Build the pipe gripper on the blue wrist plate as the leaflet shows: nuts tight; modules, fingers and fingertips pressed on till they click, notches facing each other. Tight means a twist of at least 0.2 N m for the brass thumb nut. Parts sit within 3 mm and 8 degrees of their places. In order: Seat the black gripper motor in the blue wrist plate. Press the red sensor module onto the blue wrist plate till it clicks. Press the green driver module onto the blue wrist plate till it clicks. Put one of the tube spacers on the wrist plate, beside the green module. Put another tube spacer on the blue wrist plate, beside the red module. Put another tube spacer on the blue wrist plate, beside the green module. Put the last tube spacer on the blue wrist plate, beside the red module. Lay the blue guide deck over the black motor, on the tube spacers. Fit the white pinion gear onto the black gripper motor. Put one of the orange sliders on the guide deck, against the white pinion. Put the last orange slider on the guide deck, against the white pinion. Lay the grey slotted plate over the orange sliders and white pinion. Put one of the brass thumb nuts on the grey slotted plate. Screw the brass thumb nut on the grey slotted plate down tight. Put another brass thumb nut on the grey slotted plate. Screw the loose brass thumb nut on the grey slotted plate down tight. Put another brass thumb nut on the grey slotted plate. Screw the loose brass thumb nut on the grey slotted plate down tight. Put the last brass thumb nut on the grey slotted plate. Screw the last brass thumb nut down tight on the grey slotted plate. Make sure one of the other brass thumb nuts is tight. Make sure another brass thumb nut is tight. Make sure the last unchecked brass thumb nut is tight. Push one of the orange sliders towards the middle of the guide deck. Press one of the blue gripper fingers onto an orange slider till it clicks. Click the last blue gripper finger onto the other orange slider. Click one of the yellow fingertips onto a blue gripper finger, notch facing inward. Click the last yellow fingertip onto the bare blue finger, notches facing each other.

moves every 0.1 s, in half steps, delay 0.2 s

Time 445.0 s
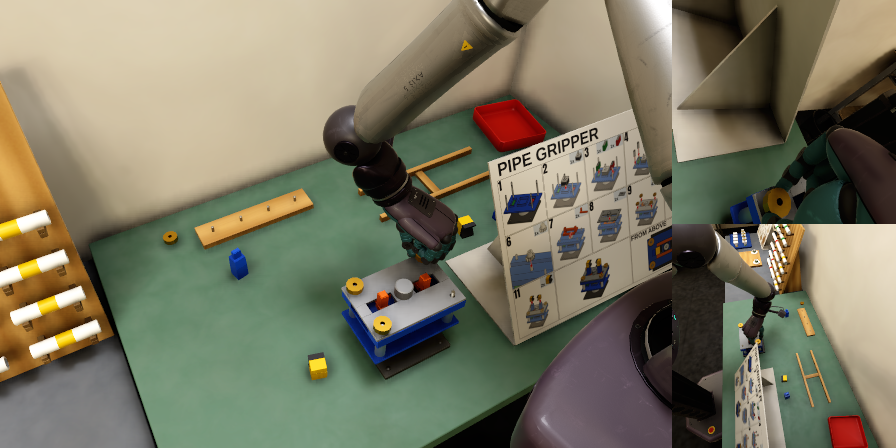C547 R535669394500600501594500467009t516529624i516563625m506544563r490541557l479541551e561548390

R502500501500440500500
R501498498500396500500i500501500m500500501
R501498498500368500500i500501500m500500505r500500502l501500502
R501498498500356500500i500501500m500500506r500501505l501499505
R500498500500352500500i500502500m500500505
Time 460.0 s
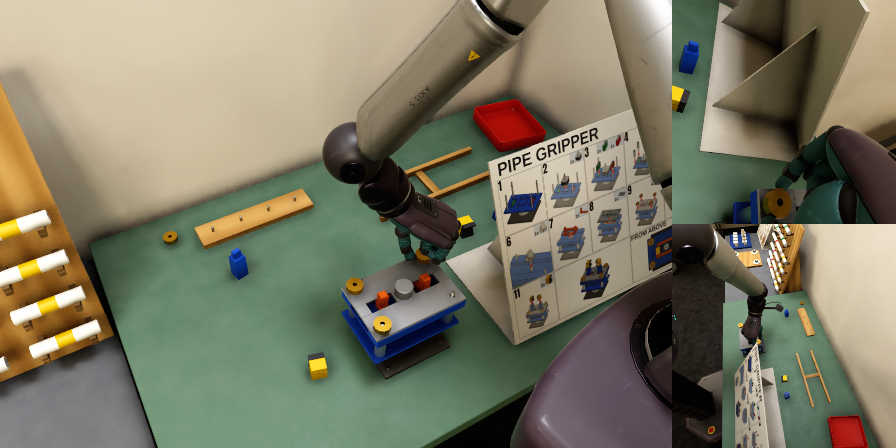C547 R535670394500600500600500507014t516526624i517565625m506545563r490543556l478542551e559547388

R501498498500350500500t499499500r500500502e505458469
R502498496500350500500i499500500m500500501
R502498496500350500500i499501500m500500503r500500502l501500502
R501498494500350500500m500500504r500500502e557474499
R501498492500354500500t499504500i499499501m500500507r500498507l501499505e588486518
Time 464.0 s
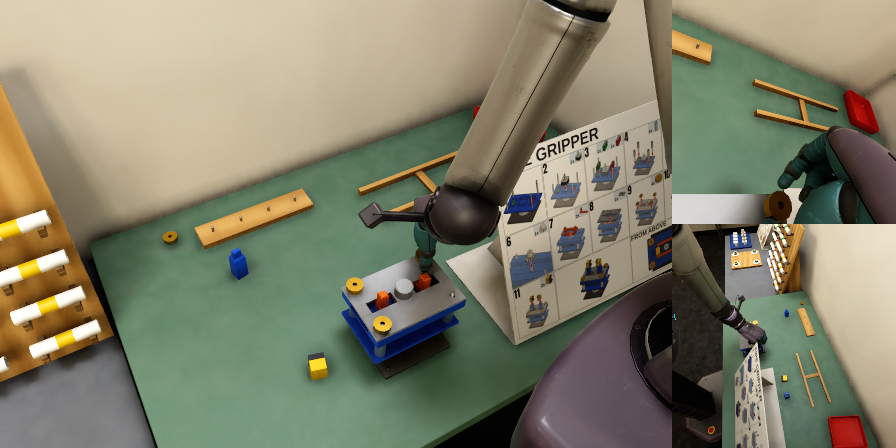C547 R535670395501600500492500600017t515524624i515569625m506543573r490540565l478539559e563535382

R506498496499492502500t500504500i500497500
R503498499501554503500i500497500
R500500500502600501500t500499500i499500500e422510489
R500500500502626501500t501515495i502486495m500500498r500500498l500500499
R503500499500640500500t504529489i505473489m500500497r500500497l500500497
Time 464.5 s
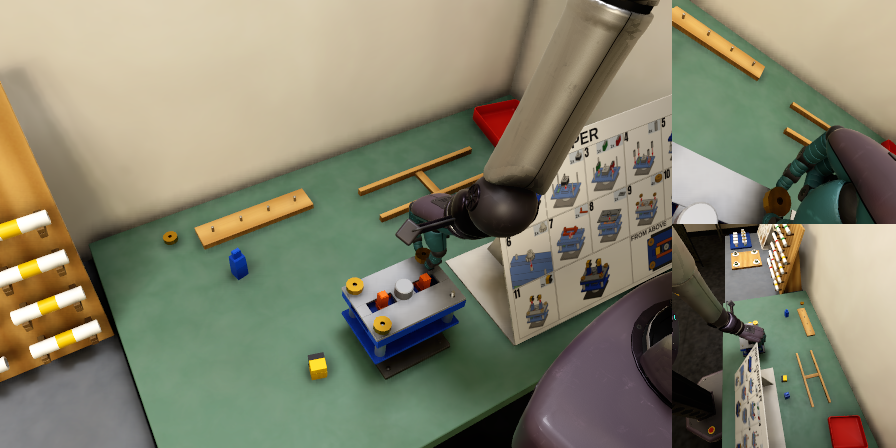C547 R535669394500600500470500596010t515529624i515565625m506543574r490540566l479539559e573535384

R503500497500648500500t505535485i505470486m500500497r500500497e440528502
R502498496498650499500t507535484i504471486m500500497r500500497l501500497
R502498496498652499500t510536484m500500497r500500497
R502498496498652499500t511534485i502473487m500500497r500500497l501501498
R502500495498652499500t510531487i504476489m500500497r500500497l500500498
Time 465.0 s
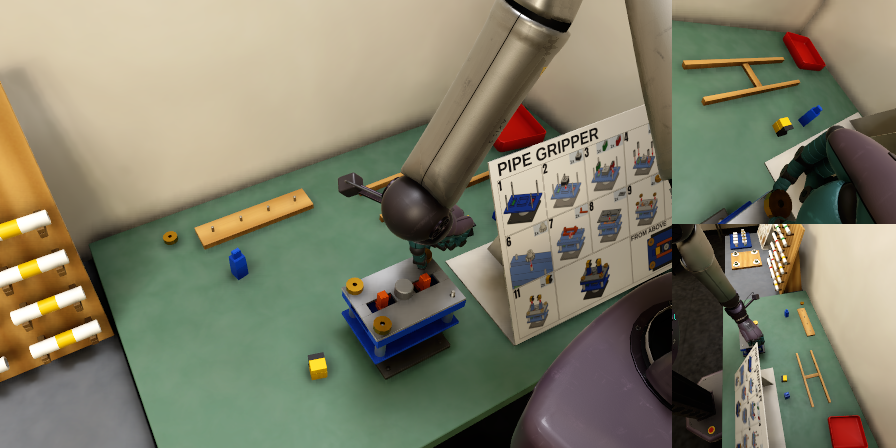C547 R535670395499600501560500580008t510530624i517561624m506543570r490540562l479539556e559539383

R502500496498652499500t508527490i503480492m500500497l500500498
R501500498497650501500t507523492i500482493m500500497r500501497l500500498
R500500500497650501500t506522493i500483494m500500497l500501498
R502500501499642502500t502511497i502491497m500500499r500500499l500500499
R502498501499624502500t497500500i501499500m500500502r500499502l500500501
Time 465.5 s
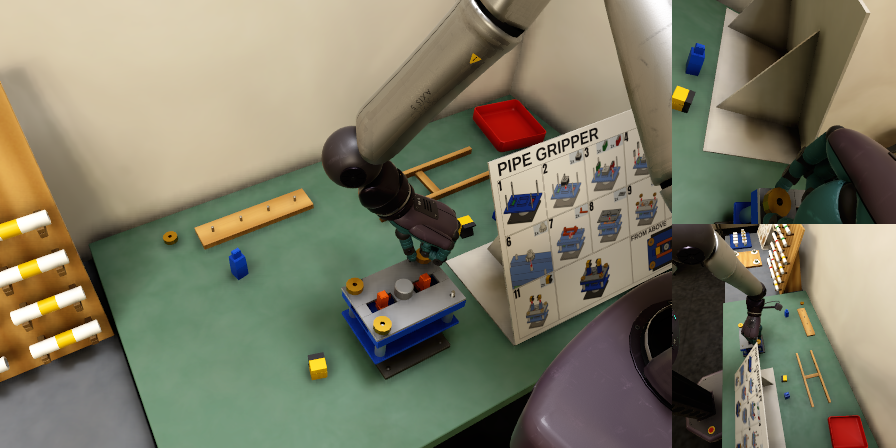C547 R535670394500600501600500491008t516530624i515563624m506543565r491540558l479540553e559547389

R502500501500594500500t498498500i501502500m500500502
R502500501498558499500t499497499i501503500
hold
Rt501499500i501501500
Ri501501500
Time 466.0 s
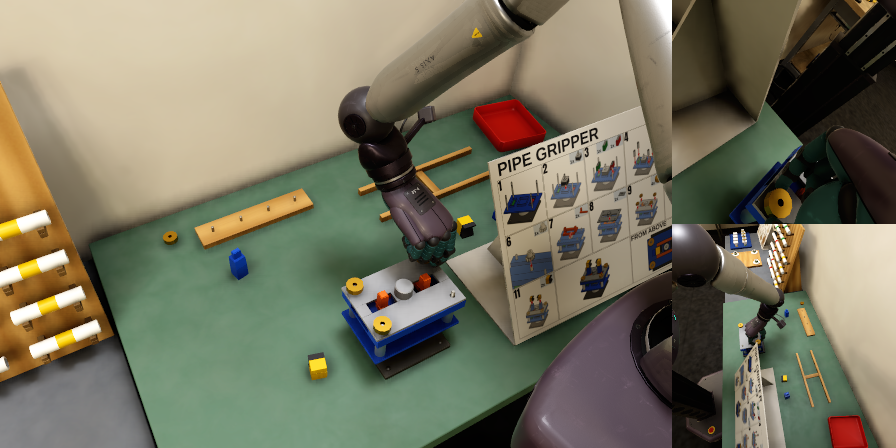C547 R535670394500600501571500429013t513526624i517566625m506543566r491540559l479540553e567552394

hold
hold
R501498498501472503500
R501498498501442503500
R501498498502404501500
R501498498500378500500
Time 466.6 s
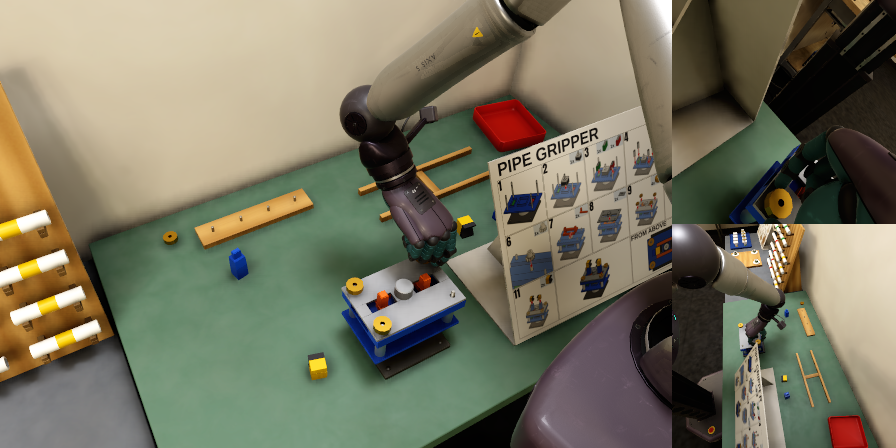C547 R535670394500600500573500432014t513525624i518567625m506543566r491540559l479540553e568552394

R500498500501362498500
R500498500501354498500t500498500i499500500m500500502r500500502l500500502
R501498498503352499500t501498500i498501500m500500505l501498503
R501498498501350498500r500500502l501499502
R501498498501350498500r500500502l500500502
